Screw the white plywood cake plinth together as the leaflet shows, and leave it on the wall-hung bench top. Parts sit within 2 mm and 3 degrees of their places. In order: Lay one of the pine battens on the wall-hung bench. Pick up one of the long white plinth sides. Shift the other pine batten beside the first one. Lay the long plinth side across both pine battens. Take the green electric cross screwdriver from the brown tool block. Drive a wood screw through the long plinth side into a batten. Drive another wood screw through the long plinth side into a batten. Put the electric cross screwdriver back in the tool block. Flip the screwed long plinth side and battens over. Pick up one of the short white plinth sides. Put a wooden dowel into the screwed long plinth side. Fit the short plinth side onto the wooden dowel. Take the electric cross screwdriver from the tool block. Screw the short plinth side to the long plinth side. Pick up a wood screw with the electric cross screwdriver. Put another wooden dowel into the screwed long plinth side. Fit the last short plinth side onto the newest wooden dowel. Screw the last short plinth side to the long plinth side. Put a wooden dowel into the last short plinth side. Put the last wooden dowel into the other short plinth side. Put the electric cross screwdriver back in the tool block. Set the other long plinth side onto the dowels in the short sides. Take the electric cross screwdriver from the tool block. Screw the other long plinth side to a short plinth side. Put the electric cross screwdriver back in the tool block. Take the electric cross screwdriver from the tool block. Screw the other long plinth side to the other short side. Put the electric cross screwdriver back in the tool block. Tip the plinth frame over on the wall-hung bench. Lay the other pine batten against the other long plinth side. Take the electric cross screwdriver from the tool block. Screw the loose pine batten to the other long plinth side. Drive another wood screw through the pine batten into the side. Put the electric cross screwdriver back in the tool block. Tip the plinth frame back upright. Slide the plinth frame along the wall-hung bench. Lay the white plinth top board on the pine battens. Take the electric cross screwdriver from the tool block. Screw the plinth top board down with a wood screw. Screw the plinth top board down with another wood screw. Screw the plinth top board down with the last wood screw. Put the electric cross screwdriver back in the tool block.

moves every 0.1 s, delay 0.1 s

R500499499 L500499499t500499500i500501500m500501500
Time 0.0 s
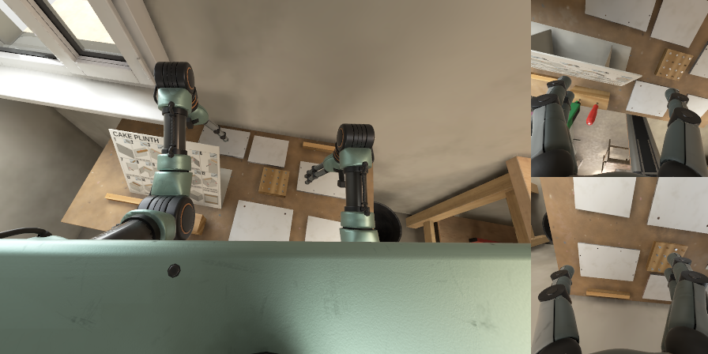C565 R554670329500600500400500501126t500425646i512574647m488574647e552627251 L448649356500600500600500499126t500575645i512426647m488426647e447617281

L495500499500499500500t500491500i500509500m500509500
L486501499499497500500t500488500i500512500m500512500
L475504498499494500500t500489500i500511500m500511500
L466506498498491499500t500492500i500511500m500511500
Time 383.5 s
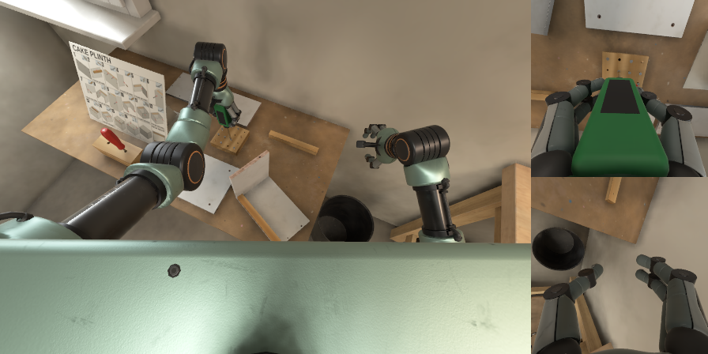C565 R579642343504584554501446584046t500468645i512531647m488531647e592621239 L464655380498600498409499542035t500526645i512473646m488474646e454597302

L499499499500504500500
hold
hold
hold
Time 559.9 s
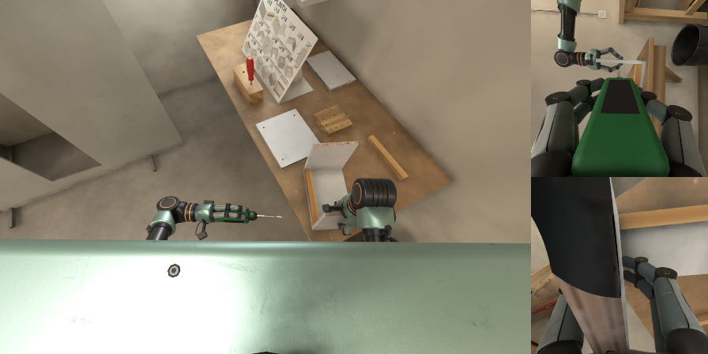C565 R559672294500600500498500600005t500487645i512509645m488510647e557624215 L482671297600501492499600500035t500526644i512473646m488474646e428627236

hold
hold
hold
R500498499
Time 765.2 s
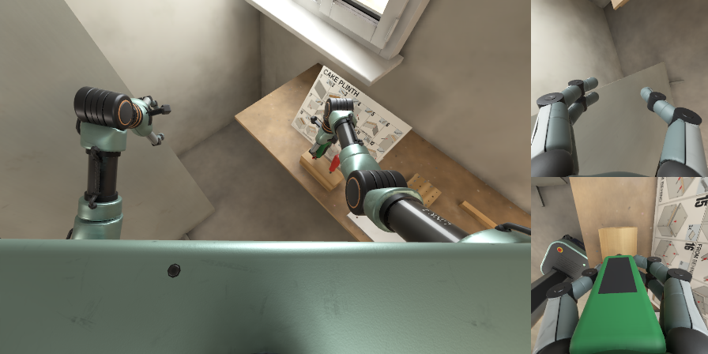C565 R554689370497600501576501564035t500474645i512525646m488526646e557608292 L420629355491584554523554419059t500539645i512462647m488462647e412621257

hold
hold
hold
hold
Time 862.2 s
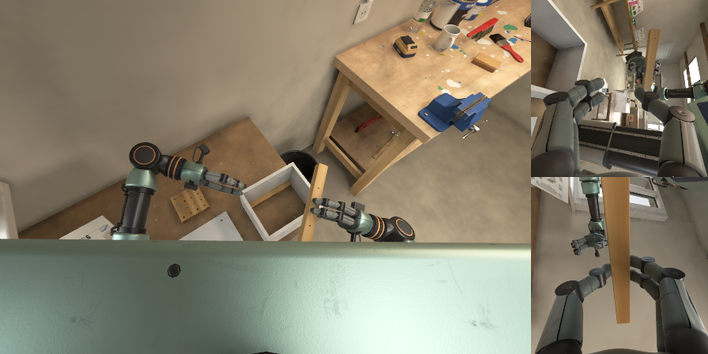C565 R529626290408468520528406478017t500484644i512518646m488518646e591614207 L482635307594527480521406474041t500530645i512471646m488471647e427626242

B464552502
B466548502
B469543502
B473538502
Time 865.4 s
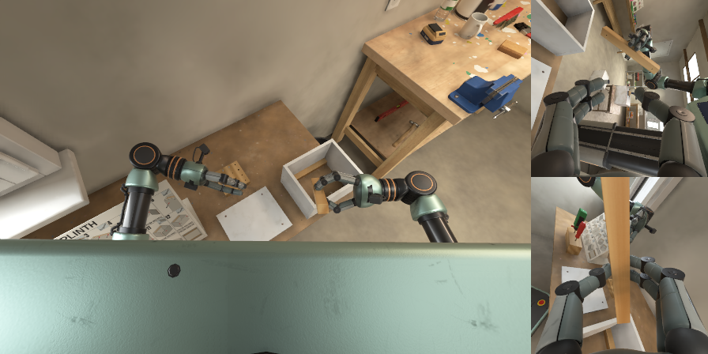C565 R537639305401517500490439579017t500484644i512518646m488518646e600615226 L482635307594527480521406474041t500530645i512471646m488471647e423626240

R504505506483502492500
R503505506483503492500
R503505506484504491500
R503505506484504491500
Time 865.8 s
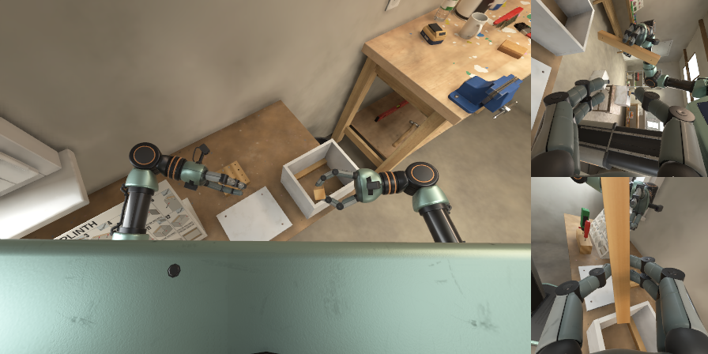C565 R539642307404528498487462592017t500484644i512518646m488518646e600616230 L482635307594527480521406474041t500530645i512471646m488471647e423626240

R504505506484504491500
R504505507484505492500
R504505506484506492500
R503504506485506491500
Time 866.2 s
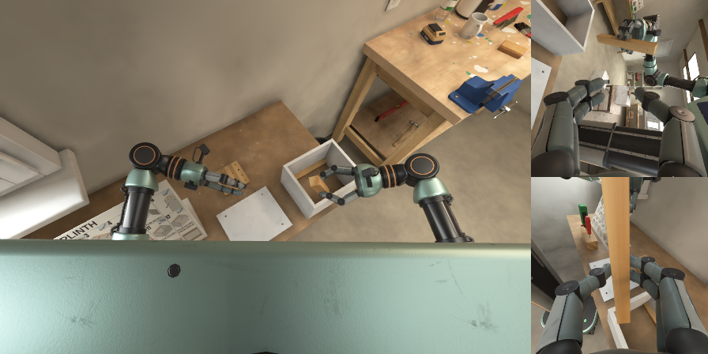C565 R541645311408540496491489599017t500484644i512518646m488518646e600617234 L482635307594527480521406474041t500530645i512471646m488471647e423626240

R503504506485507491500
R503505506485507491500
R503505506486507491500
R503505506486508491500
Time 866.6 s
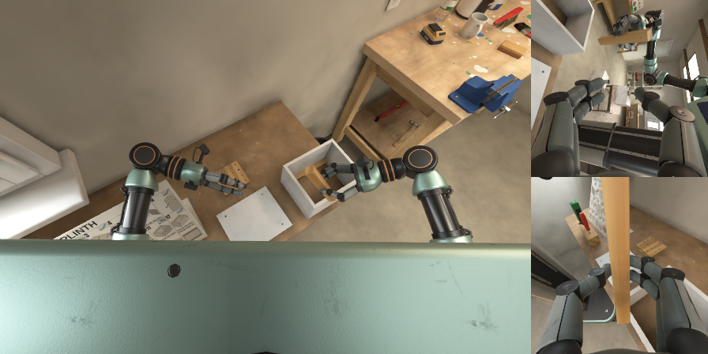C565 R542647314413550495500510600017t500484644i512518646m488518646e599618237 L482635307594527480521406474041t500530645i512471646m488471647e423626240

R503504506486509491500
R504504506486510491500
R504505505486510492500
R503505506487510492500
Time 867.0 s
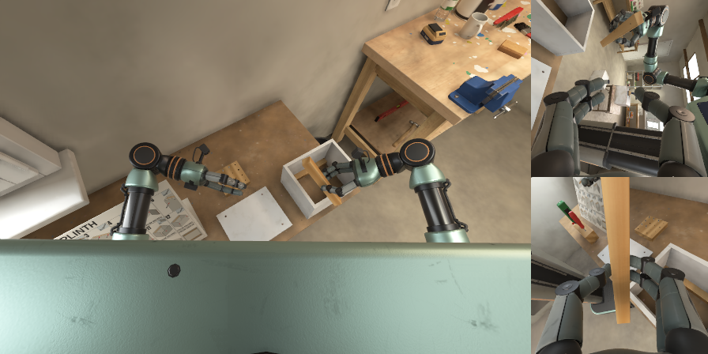C565 R544650317420560495517531593017t500484644i512518646m488518646e596619240 L482635307594527480521406474041t500530645i512471646m488471647e423626239

R503504505488510492500
R501502503493506495500
R500500500498502498500
hold
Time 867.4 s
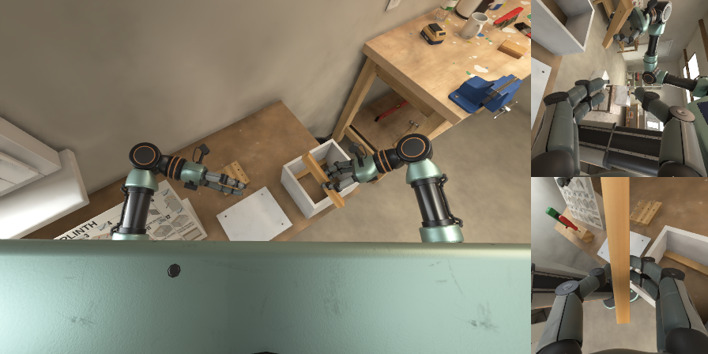C565 R545652319425565495529540587017t500484644i512518646m488518646e595620242 L482635307594527480521406474041t500530645i512471646m488471647e423626239

hold
R500499499
R500499500499500499500
R500501501495504496500
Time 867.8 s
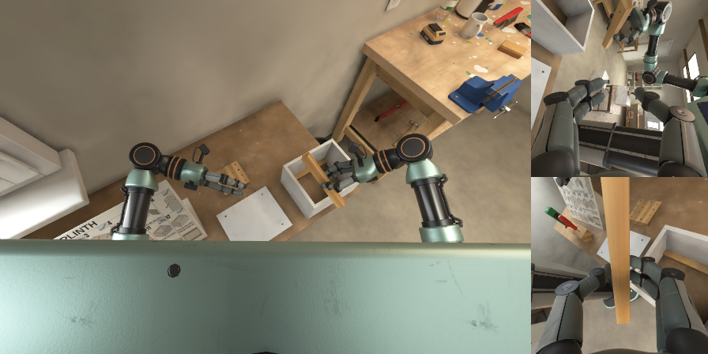C565 R545652319425566494529540587017t500484644i512518646m488518646e594620243 L482635307594527480521406474041t500530645i512471646m488471647e423626240

R500503503490509493500
R501504504489512492500
R502504505489512491500
R503504506489512491500
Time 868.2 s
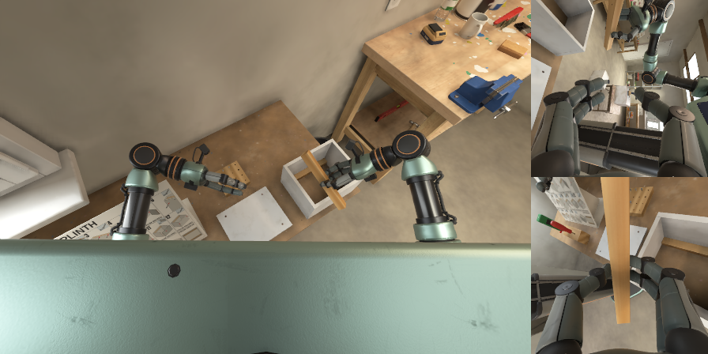C565 R546654320431572495544548576017t500484644i512518646m488518646e592621244 L482635307594527480521406474041t500530645i512471646m488471647e423626239

R503504506489513492500
R503505506490514492500t500531483i500471485m500471485
R503505505490514491500
R503505505490514491500
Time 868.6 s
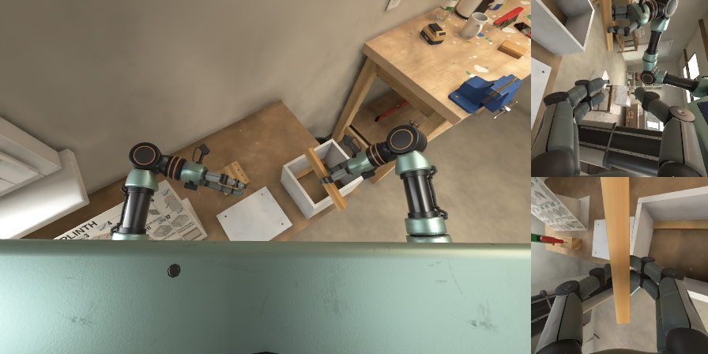C565 R548657323439579495563552558017t500484645i512518646m488518646e588622247 L482635307594527480521406474041t500530645i512471646m488471647e423626239

R503504505491514492500
R503504506492514492500
R503504506492514492500
R503505505492515492500
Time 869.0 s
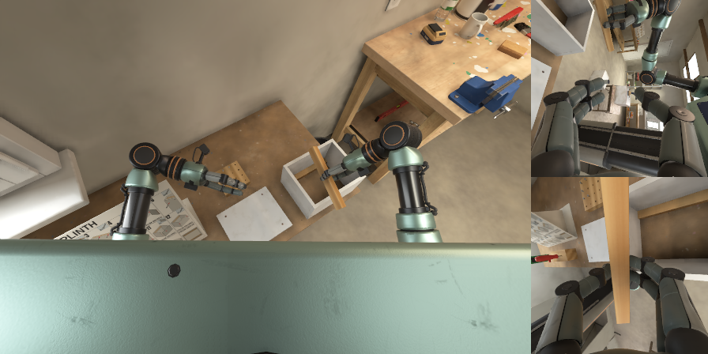C565 R549659326448585496579550536017t500483645i512517646m488517646e583624250 L482635307594527480521406474041t500530645i512471646m488471647e423626239

R503505505493515492500
R503504505493515492500
R503504505493515492500
R503505505494516492500
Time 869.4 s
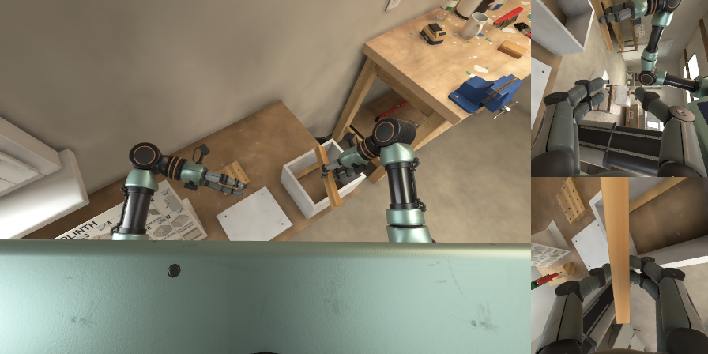C565 R551661329458590496590543511017t500483645i512517646m488517646e578625252 L482635307594527480521406474041t500530645i512471646m488471647e423626239

R503505505495516492500
R503504505495517492500
R503504505495517493500
R503505505495517493500
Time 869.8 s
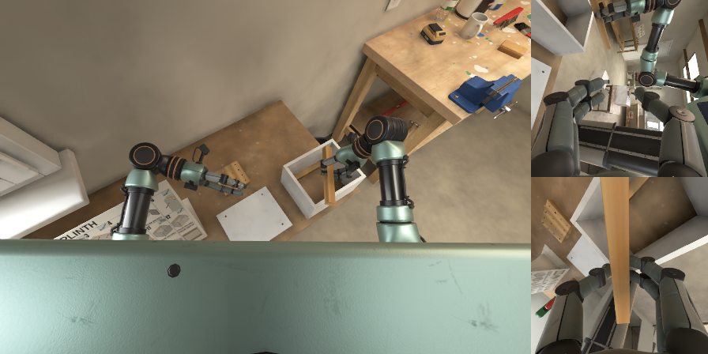C565 R553664331467595498594532485017t500483645i512517646m488517646e573625254 L482635307594527480521406474041t500530645i512471646m488471647e423626239

R503505505496516493500
R503504506496517492500
R503504506497517492500
R502504505497517493500
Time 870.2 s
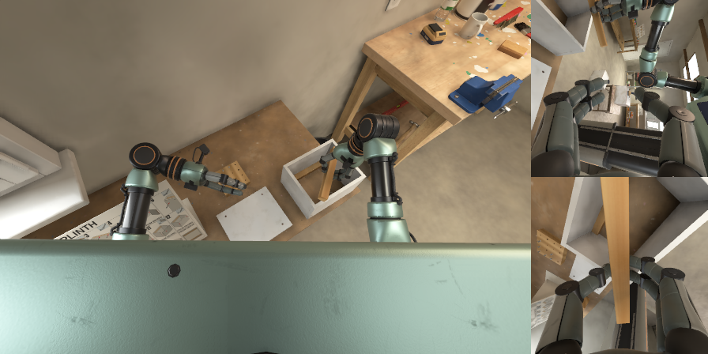C565 R554667335479598499589519458017t500483645i512517646m488517646e567626257 L482635307594527480521406474041t500530645i512471646m488471647e423626239

R503505504497517493500
R503505505498517493500
R503504505499517493500
R503504505499516493500
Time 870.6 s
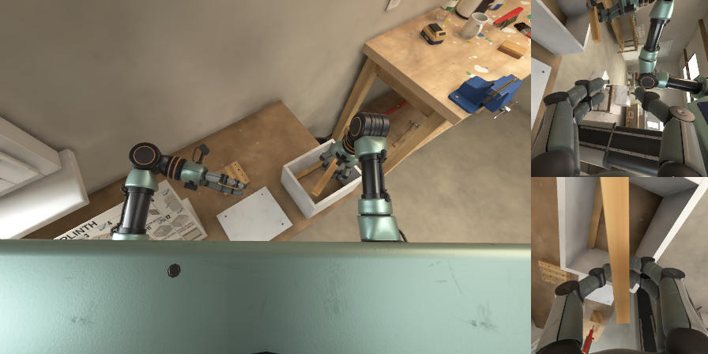C565 R556669337487599499578510438017t500483645i512517646m488517646e563626259 L482635307594527480521406474041t500530645i512471646m488471647e423626239

R503504505499515494500
R502504504499514495500
R502503503500513495500
R502502502500511496500
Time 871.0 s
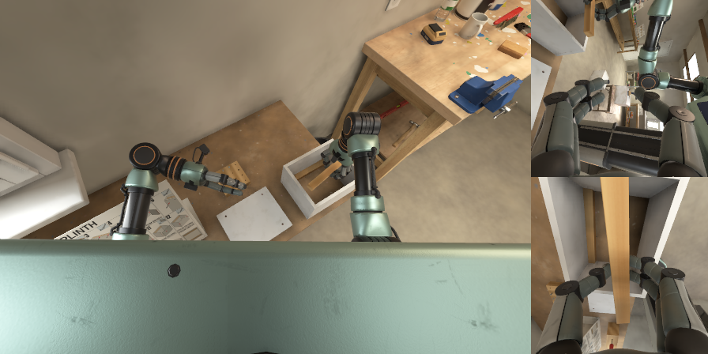C565 R557671339495600499563502423017t500483645i512517646m488517646e560625260 L482635307594527480521406474041t500530645i512471646m488471647e423626239

R501503502500509497500
R501507501500507497500
R501511500501504498500
R501511499
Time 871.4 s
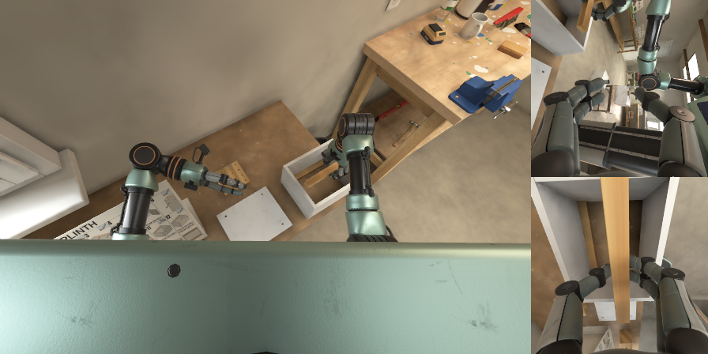C565 R558675340500600500553500415017t500483645i512517646m488517646e557625261 L482635307594527480521406474041t500530645i512471646m488471647e423626239

R500507499
R500503499500500500500
hold
hold
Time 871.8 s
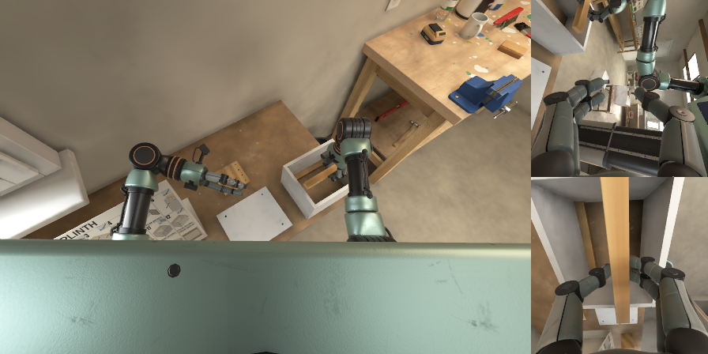C565 R558677340500600500553500415017t500483645i512517646m488517646e557625261 L482635307594527480521406474041t500530645i512471646m488471647e423626239

R500499499
hold
R500500499499500500500
R499502499498501500500
R499504500498501499500
R500505500498501499500
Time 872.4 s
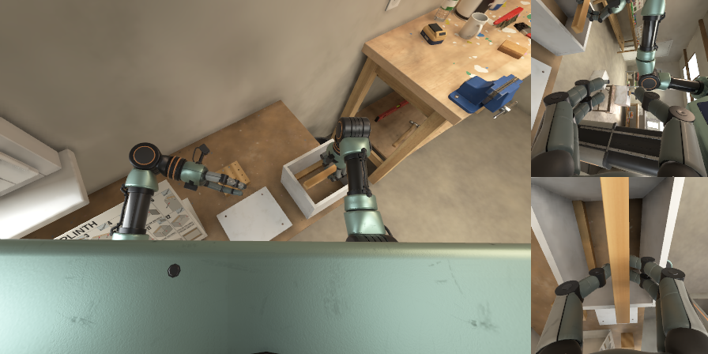C565 R557678340501600498552498415017t500483645i512517646m488517646e557625261 L482635307594527480521406474041t500530645i512471646m488471647e423626239

R500504500499500500500
R501503499500500501500
R501503498500500501500
R500503498
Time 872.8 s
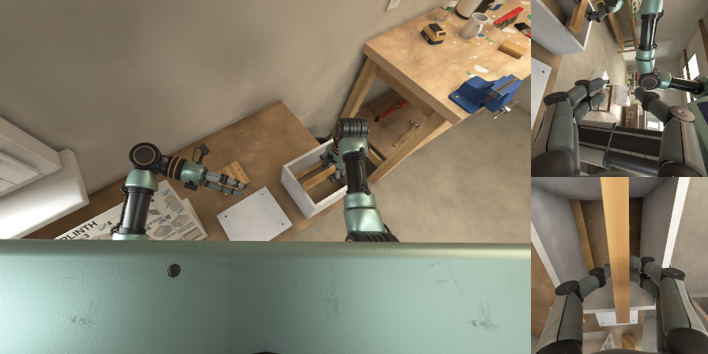C565 R558680340500600497552497415017t500483645i512517646m488517646e557625262 L482635307594527480521406474041t500530645i512471646m488471647e423626239

R500503499
hold
R501500500
hold
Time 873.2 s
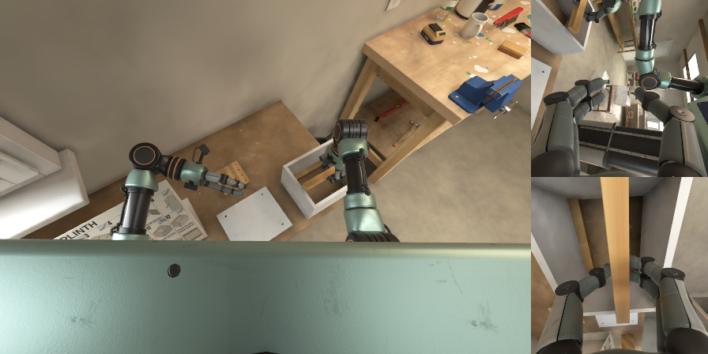C565 R557681340500600496552497415017t500483645i512517646m488517646e557625263 L482635307594527480521406474041t500530645i512471646m488471647e423626239

hold
R501500499
R500501499501500499500
R500502499501500498500
R500502499501500498500
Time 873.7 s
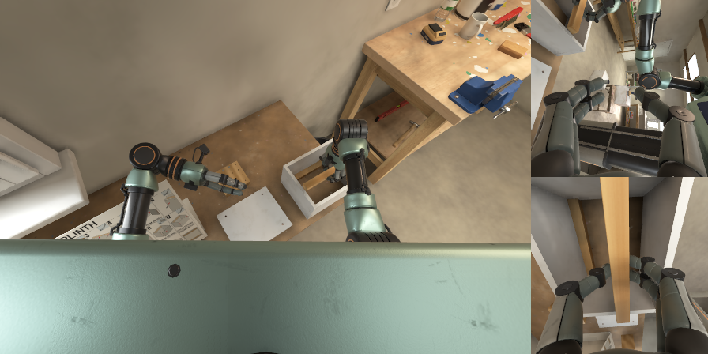C565 R558682340501600497552497415017t500483645i512517646m488517646e557625262 L482635307594527480521406474041t500530645i512471646m488471647e423626239

R500503499
R500504499501500499500
R500504499
R500504498
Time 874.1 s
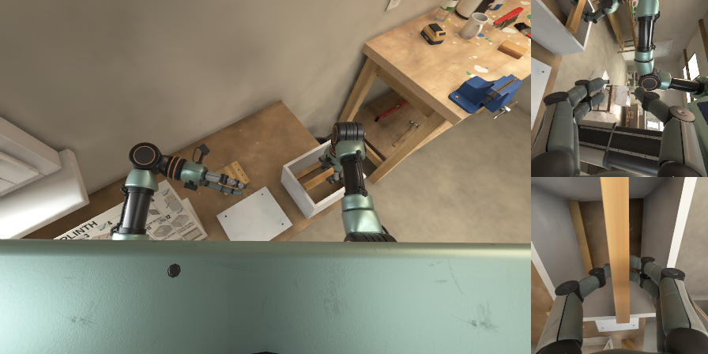C565 R558684340503600498552497415017t500483645i512517646m488517646e556625262 L482635307594527480521406474041t500530645i512471646m488471647e423626239

hold
R501500499
hold
hold
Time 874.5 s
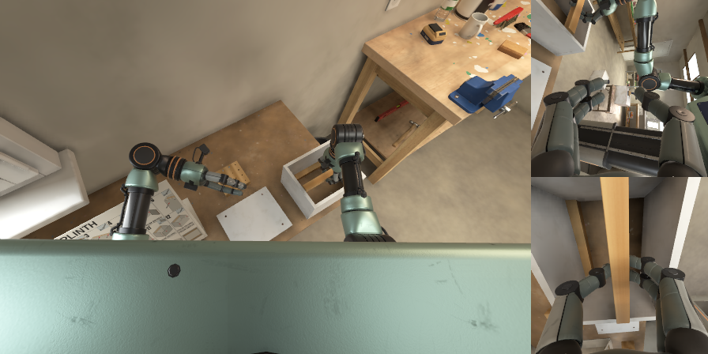C565 R558685340503600498552497414017t500483645i512517646m488517646e556625262 L482635307594527480521406474041t500530645i512471646m488471647e423626239

R500499499
hold
R500501499
R500506499
R500511499
R500514499
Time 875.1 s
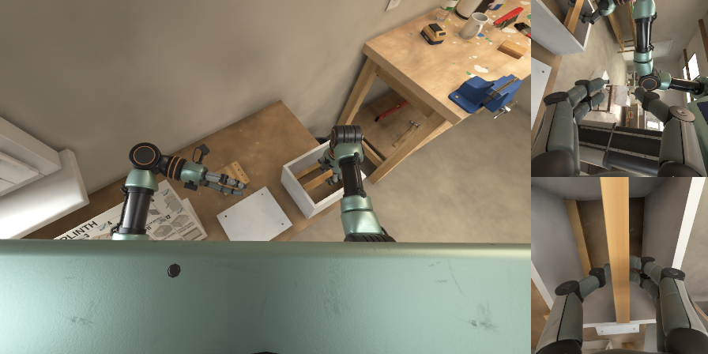C565 R557687340503600498552497415017t500483645i512517646m488517646e556625262 L482635307594527480521406474041t500530645i512471646m488471647e423626239

R500516499
R501517499
R501518499
R500517499
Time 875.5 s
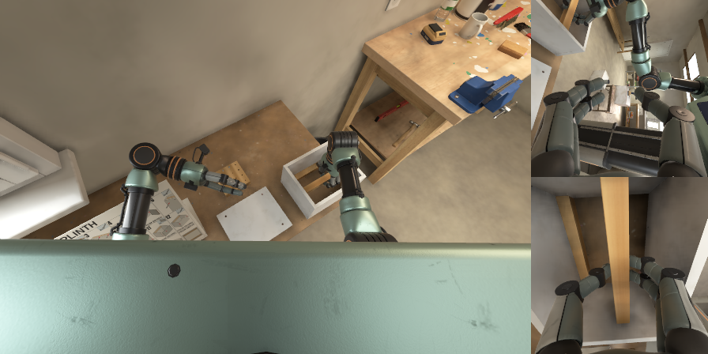C565 R558695340503600498552497415017t500483645i512517645m488517646e556625263 L482635307594527480521406474041t500530645i512471646m488471647e423626239

R500517499
R500517499
R500517499
R500517499
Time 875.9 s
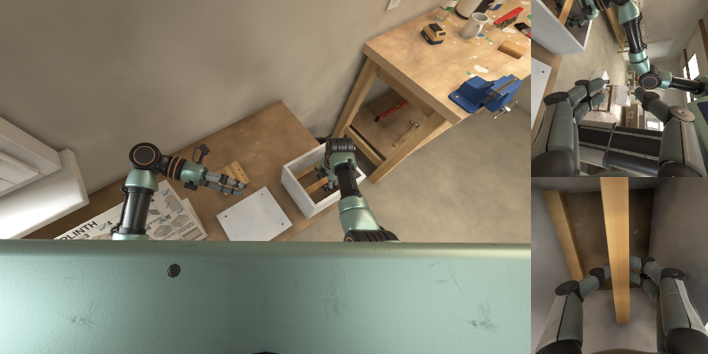C565 R558703340503600498552497414017t500483645i512517645m488517646e556624264 L482635307594527480521406474041t500530645i512471646m488471647e423626239

R500517499
R500517499
R500516499
R500515499
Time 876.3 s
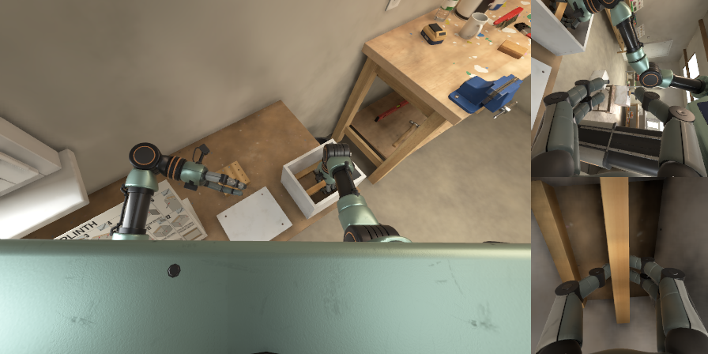C565 R558711340503600498552497414017t500483645i512517645m488517646e557623267 L482635307594527480521406474041t500530645i512471646m488471647e423626239

R500514499
R500512499
R500509499
R500507499
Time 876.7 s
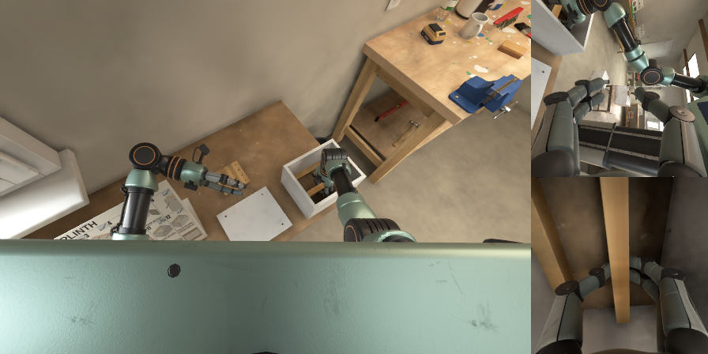C565 R557716340503600498552497415017t500483645i512517645m488517646e557622270 L482635307594527480521406474041t500530645i512471646m488471647e423626239

R500505499
R500504500
R500502499
R500500499
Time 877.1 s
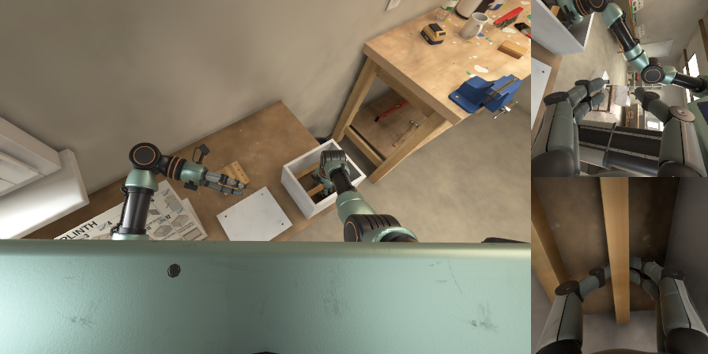C565 R557719340503600498552497415017t500483645i512517645m488517646e557621272 L482635307594527480521406474041t500530645i512471646m488471647e423626239

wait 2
Rt500519492i500484494m500483494
Rt500502500i500498500m500498500
Rt500499500i500501500m500501500
Rt500498500i500502500m500502500
Rt500497499i500503499m500503499
Rt500492500i500507500m500507500
Rt500489499i500510500m500510500
